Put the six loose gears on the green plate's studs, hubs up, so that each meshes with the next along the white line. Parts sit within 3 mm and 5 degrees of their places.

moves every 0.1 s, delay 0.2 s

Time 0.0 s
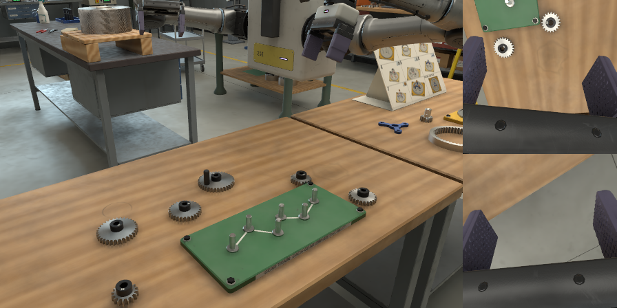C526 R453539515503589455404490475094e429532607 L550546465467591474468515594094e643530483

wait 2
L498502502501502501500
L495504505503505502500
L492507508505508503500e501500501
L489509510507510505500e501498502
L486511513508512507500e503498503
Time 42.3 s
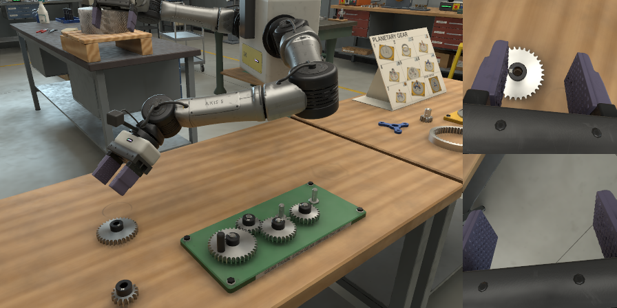C526 R412539546487589456401490510094e422532640 L436598415443557441428500570056e543558443

hold
hold
L500505496500499500500
L502511492501498499500
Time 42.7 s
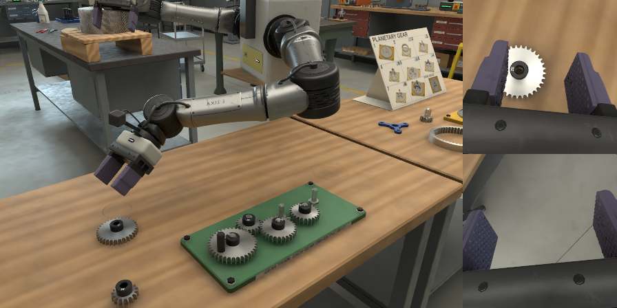C526 R413539545487589457401490510094e422532639 L437598415443557441428500569056e544558443

L502517488502497498500
L501518487502496498500
L501516489502497499500
L501511493
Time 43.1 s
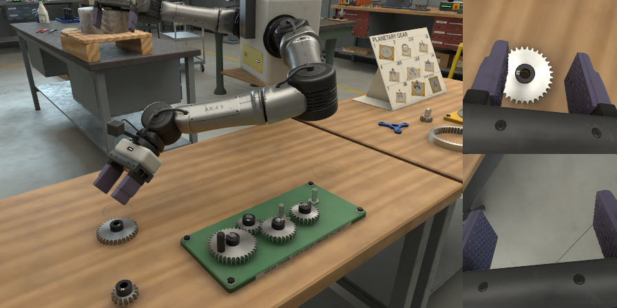C526 R413539545487589457401490510094e422532639 L437603411446559440426500567056e542559443

L502506496500499500500
hold
L500500500
hold
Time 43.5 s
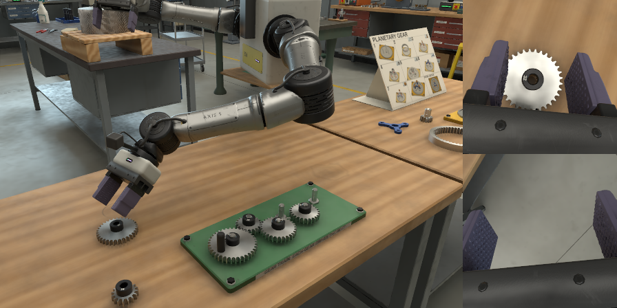C526 R413539545487589457401490510094e422532639 L437607409448560440424500565056e541561443

L500501500500500500486
L500507499
L500514499
L500520500500500499500
L500521500
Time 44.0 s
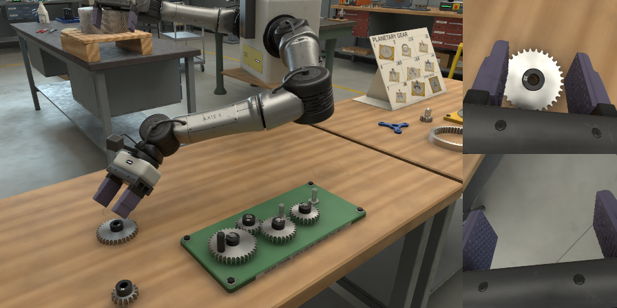C526 R413539545487589457401490510094e422532639 L437609408448560440424500565050e541561444

L500517500
L500511500
L500505500
hold
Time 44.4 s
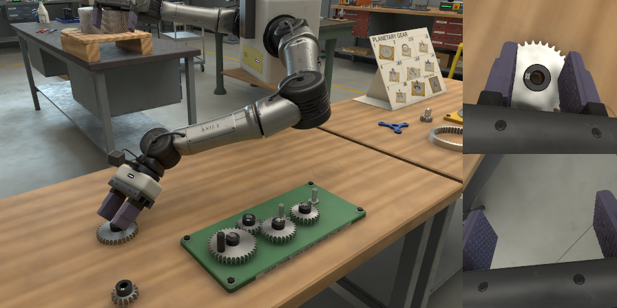C526 R413539545487589457401490510094e422532639 L437617408448561440424500565042e539564444

L500501500
L500500500500500500472
L500500500
hold
hold
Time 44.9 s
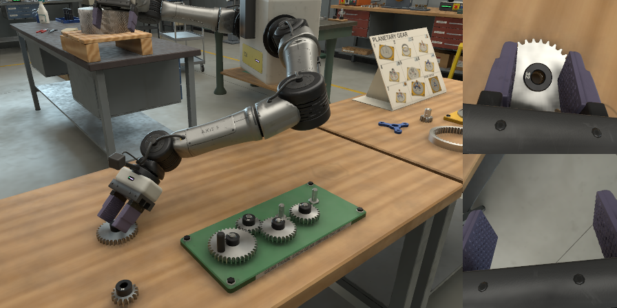C526 R413539545487589457401490510094e422532639 L437618408448561440424500565042e539564444

hold
hold
L500498500
L501489500
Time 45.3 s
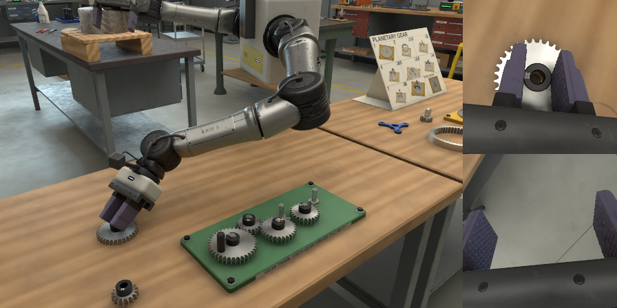C526 R413539545487589457401490510094e422532639 L437617408448561440424500565027e539564444

L503477501
L511462501500499501500
L521455503500498501500
L535460507500497500500
L545471510500496500500
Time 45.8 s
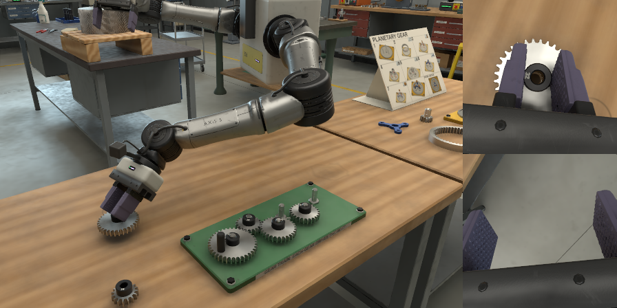C526 R413539546487589457401490510094e422532639 L439610409449561439424500565027e542561443

L553485511500495500500
L555493512500495500500
L556498512499495500500
L556499512500495500500
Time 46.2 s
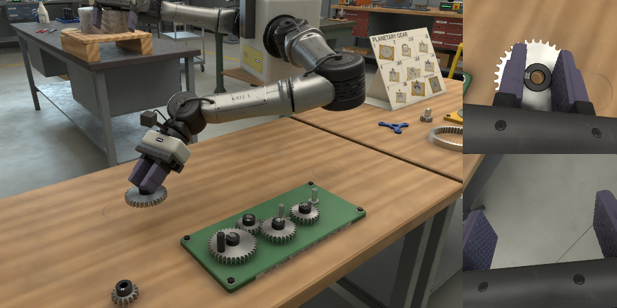C526 R413539545487589456401490510094e422532640 L457597413452561437420500561027e559553443

L557499512500495500500e546477515
L557499512500495500500e545479518
L557499512500495500500
L557500512500495500500
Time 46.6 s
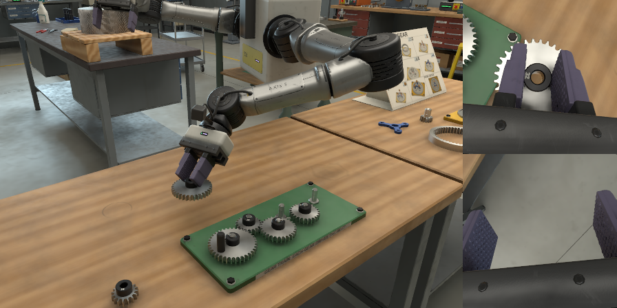C526 R413539545487589456401490510094e422532639 L483597418457561433416500554027e582542449

L557500512500495500500
L557499512500495500500e540479530
L557499513500495500500e541481534
L557500513500495500500e538481536
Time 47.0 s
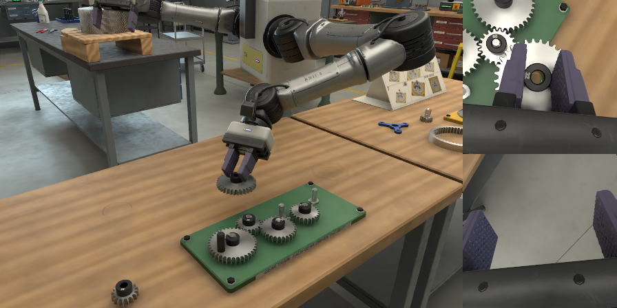C526 R413539545487589456401490510094e422532640 L503597422461560431413500549027e595534457

L557501512500495500500e536481539
L556501511500496500500e535484542
L550505511500497500500
L542509510500497500500
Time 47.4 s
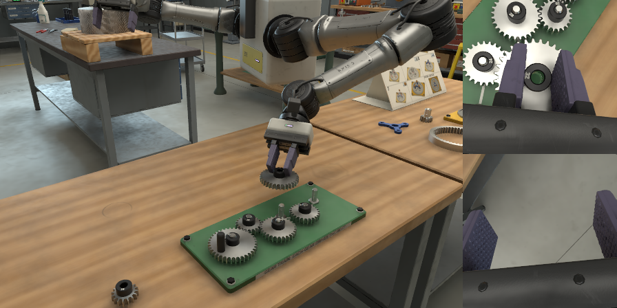C526 R413539545487589456401490510094e422532640 L527597427466561428410500543027e611526471

L528513506
L515513503
L505508501
L501503500
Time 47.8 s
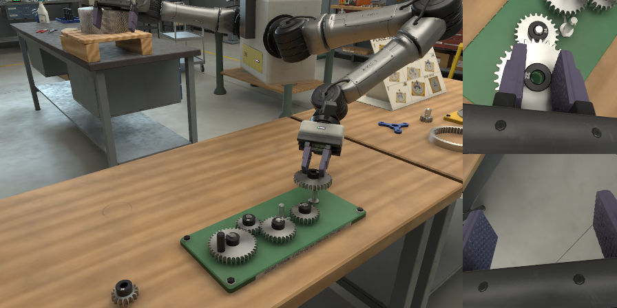C526 R413539546487589457401490510094e422532640 L545602431469561427408500539027e622525484

hold
hold
hold
hold
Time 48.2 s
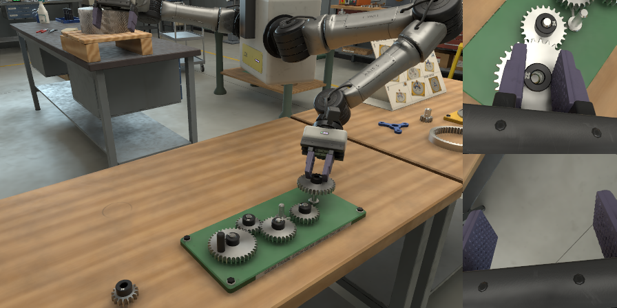C526 R413539545487589457401490510094e422532640 L546604431469561427408500539026e622526484

L500499499
L499501499
L499503499
L499504500
L500505500
L500505500
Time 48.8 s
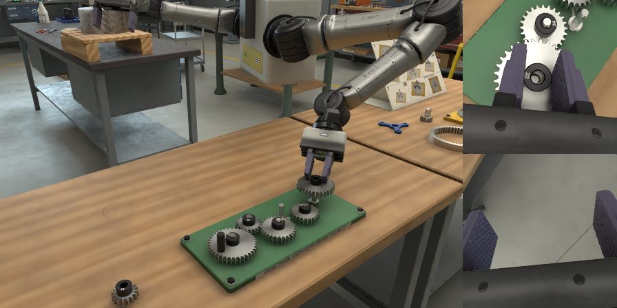C526 R413539545487589457401490510094e422532639 L545605430469561427408500539026e622527483

L500505500e500508499
L500504500e501507500
L500504500
L500505500
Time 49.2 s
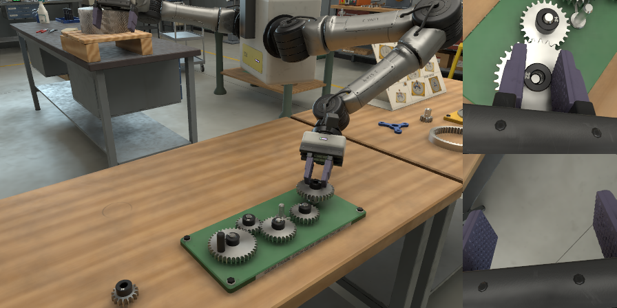C526 R413539545487589457401490510094e422532639 L545607430469561427408500539026e622529482

L500505500
L500505500
L501504500
L501505500
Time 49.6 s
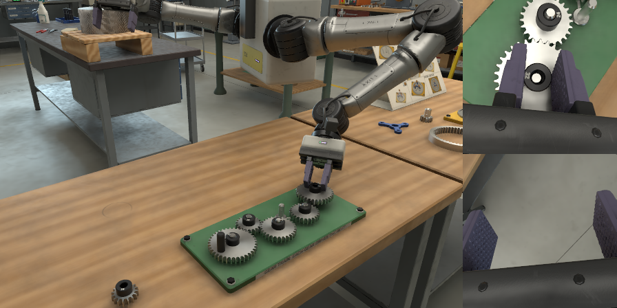C526 R413539545487589457401490510094e422532639 L545610431469561427408500539026e622531481

L500505500
L500505500
L500503500
hold
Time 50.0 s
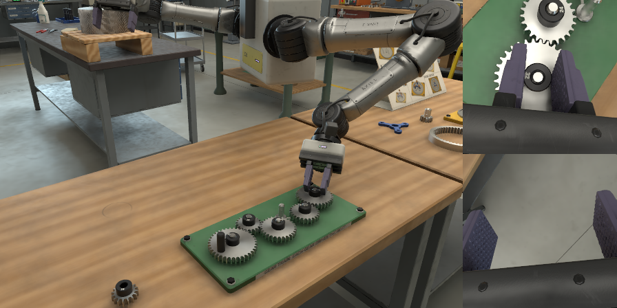C526 R413539545487589457401490510094e422532639 L545613431469561427408500539026e621533480

hold
L500499500
L500499499500500500512
hold
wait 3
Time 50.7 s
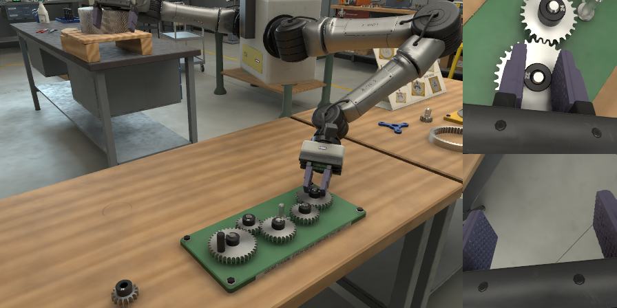C526 R413539545487589457401490510094e422532640 L545613430469560427408500539033e621533480

hold
L500499501
L500489500
L498479498
L488473491500501500500e496483499
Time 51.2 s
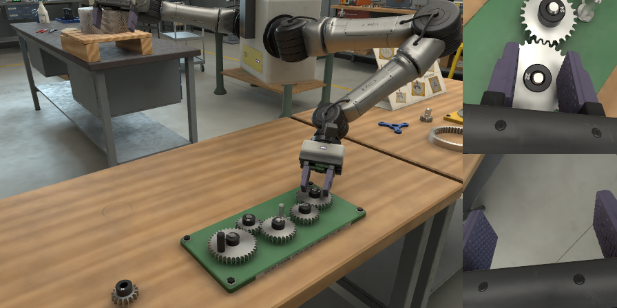C526 R413539545487589457401490510094e422532640 L545612430469561427408500539038e621532481

L476474482500502500518
L463482473499503500500
L456491468499504500500
L453497466499504500500e467511463
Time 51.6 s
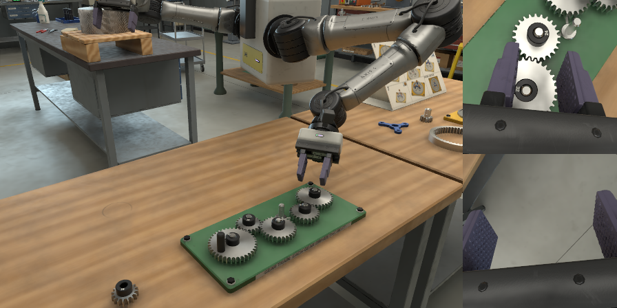C526 R413539545487589457401490510094e422532639 L541603427468561427408500540038e619527479

L454499466500504500500e467514466
L454500467500504501500e467515469
L453499466499505501500e465515471
L453500466499505500500e467516474
